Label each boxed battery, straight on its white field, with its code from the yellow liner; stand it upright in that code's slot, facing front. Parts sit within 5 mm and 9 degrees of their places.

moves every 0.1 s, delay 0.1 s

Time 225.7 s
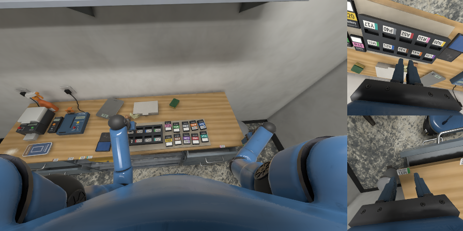C556 R638707331500600500400500491047e580643276 L433670337496595529401500485013e447649248

R502504483
R503506479
R502510482
R501512489
R501510497500500499500
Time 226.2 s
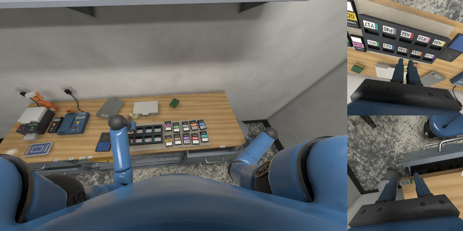C556 R639709323499600500400499491047e578644271 L433670337496595529401500485013e447649248

R500508501
R500504504
R500501505
R500499505
R500499504
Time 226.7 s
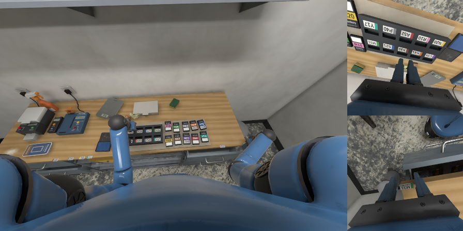C556 R639714322500600500400500492047e578644272 L433670337496595529401500485013e447649248

hold
R500500500
hold
hold
R500500500500500500496
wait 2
R500500500500500500496
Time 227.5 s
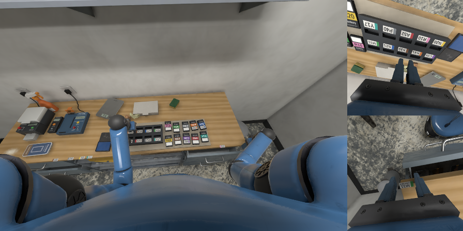C556 R639714323500600500400500491047e578644272 L433670337496595529401500485013e447649248

R500500500500500500496
R500499500500500500496
R500499500500500500496
hold
R500500500500500500496
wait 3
R500498499
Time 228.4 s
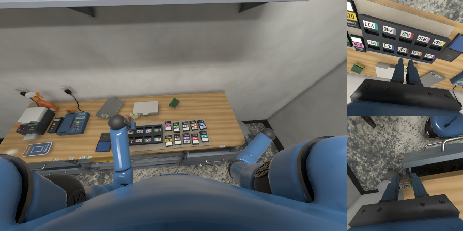C556 R639714323500600500400500491037e579644272 L433670337496595529401500485013e447649248

R500495500
R499488504
R499481510
R499478514
R497480515500499500500
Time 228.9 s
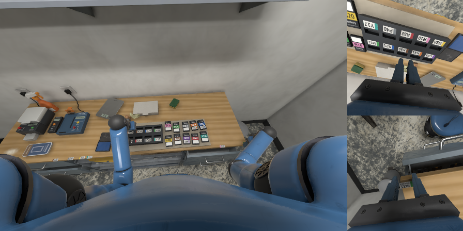C556 R639709326500600500400500491037e579644273 L433670337496595529401500485013e447649248

R490488511500494501500
R481495507500487501500
R464499507500476500500
R450499509500466500500
R442498511500460500500
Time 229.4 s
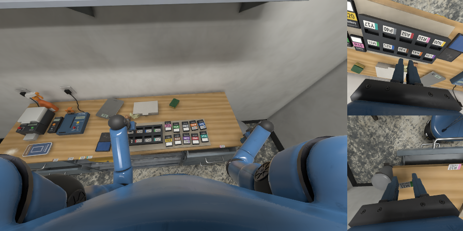C556 R630703331500600500404500471037e574645273 L433670337496595529401500485013e447649248

R439498511500457500500
R438498511500457501500
R438498512500457501500
R438499512500457501500
R438499512500457501500
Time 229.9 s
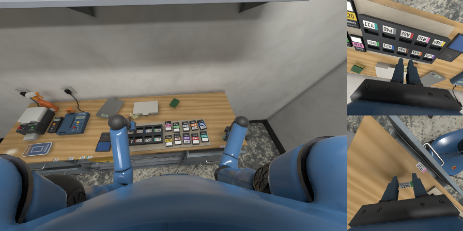C556 R597702337501600500455500411037e561648266 L434670337496595529401500485013e447649248

R438498512500457501500
R438498512500457501500
R438499512500457501500
R438499512500457501500
R438498513500457501500
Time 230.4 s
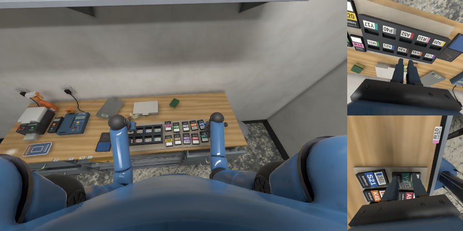C556 R562701344501600500535499406037e556649264 L433670337496595529401500485013e447649248

R438498513500457501500
R438498513500457501500
R438498513500457501500
R440498512500459501500
R445498511500462501500
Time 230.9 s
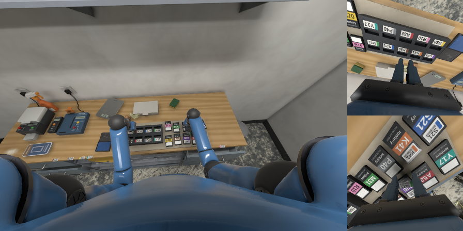C556 R528700350501600500593499463037e549647273 L433670337496595529401500485013e447649248

R459498509500472501500
R474499506500482501500
R488499503500492501500
R497499501
R500500500
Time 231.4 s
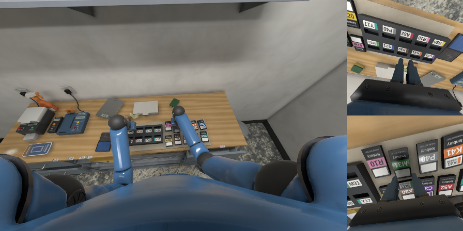C556 R509699353500600500600500508037e542644281 L434670337496595529401500485013e447649248

hold
hold
R499503503
R498506507500499500500
R497510511
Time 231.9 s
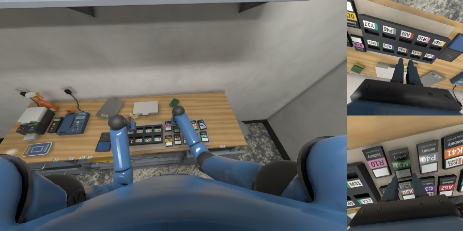C556 R508700354500600500600500508037e542643282 L433670337496595529401500485013e447649248

R496513514
R498512509
R499508504
R500505500
R500502499
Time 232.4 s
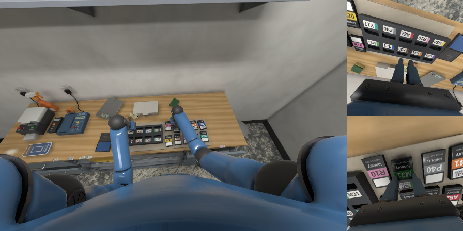C556 R507706359500600499600500509037e540641286 L433670336496596529401500485013e447649248

hold
R500500500
hold
hold
R500500500500500500510
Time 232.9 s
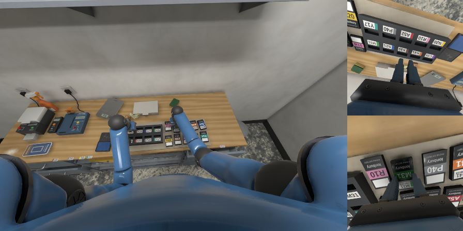C556 R507707359500600500600500509037e540641286 L433670337496595529401500485013e447649248

R500500500500500500508
hold
hold
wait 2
R500497500
R500496499501500500468
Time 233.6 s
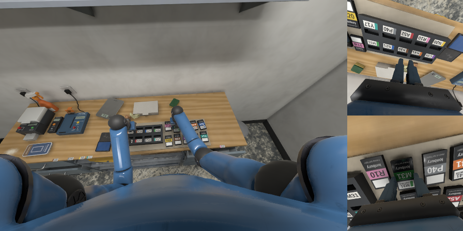C556 R507707359500600500600500509045e540641286 L433670337496595529401500485013e447649248

R500496495
R501498490
R501499490
R501499493
R500500496
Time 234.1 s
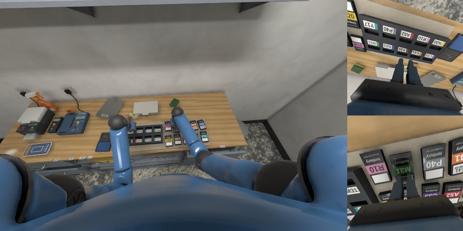C556 R507705356500600501600500509013e541643283 L433670337496595529401500485013e447649248

hold
hold
hold
R500501500
R500503500
R500504500
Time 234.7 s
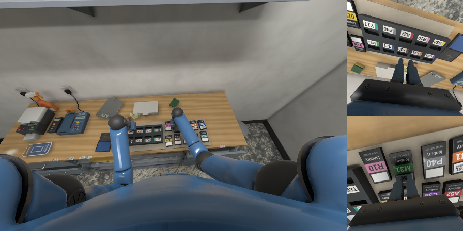C556 R507706355500600500600500509013e541643282 L433670337496595529401500485013e447649248

R500504500
R500504500
R500504500
hold
hold
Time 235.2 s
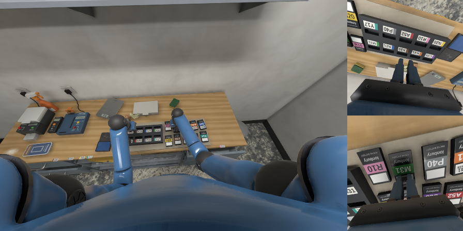C556 R507707355500600501600500509013e541643283 L433670337496595530401500485013e447649249

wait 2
R500502500
R500499500
R500493500
R500486500
R500483499
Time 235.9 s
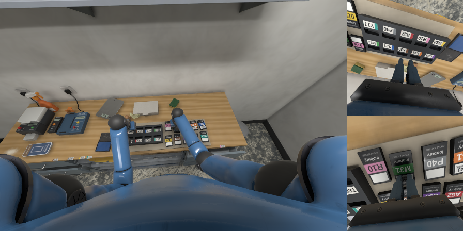C556 R507706355500600500600500509013e541643282 L433670337496596529401500485013e447649248

R500483499
R500489500
hold
hold
hold
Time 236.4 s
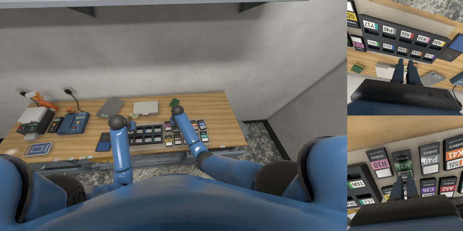C556 R507699355500600501600500509013e541643282 L433670337496595529401500485013e447649249

R506500498499505500534
R512500495500512500500
R522501492500523500500
R531501489500533500500
R536501488500538500500
